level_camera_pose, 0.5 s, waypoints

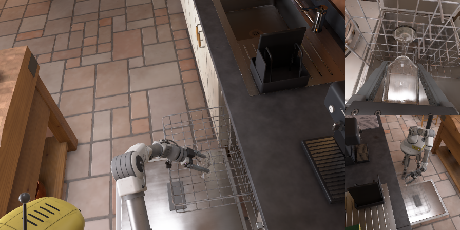R -1 1258 758, 70 71 8, -12 0 99, 68. Camera 1386, -9 76 64, 99 12 0
R500815440570571508488500599068

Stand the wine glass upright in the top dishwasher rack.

R500822440570571508488501599064
